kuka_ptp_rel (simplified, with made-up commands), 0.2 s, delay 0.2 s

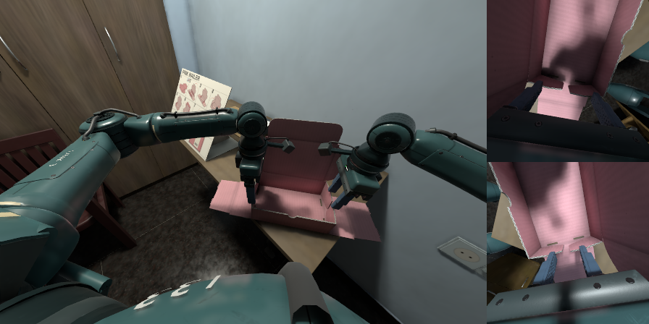R joints 77 42 -73 108 84 -95 -29, 442 -142 78, 4 10 -99, 100 6 5, 44. L joints 84 32 -82 107 88 -91 -13, 422 78 74, 0 -8 -100, -100 -6 0, 93. Torso joints 367. Base. Camera 109 23 439, 73 21 -65, 28 -96 0

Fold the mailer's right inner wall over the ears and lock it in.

R: PTP_REL {A1 -0.30, A2 1.97, A3 1.14, A4 1.35, A5 1.40, A6 0.41, A7 -0.07}
R: GRIP(78.0)
L: GRIP(94.7)
